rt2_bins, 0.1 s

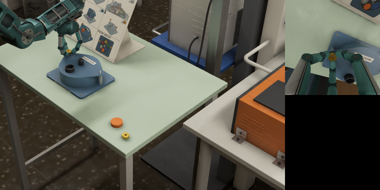R 491 257 956, -1 0 -100, 11 -99 0, 19, tips 0 -18 152, 16 9 152, -16 9 152. Base. Camera -87 -1269 1979, 41 68 -61, 86 -51 1

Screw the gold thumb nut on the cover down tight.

0 128 128 127 128 128 86 248 128 128 128 128 128 128 128 128 128 128 128 128
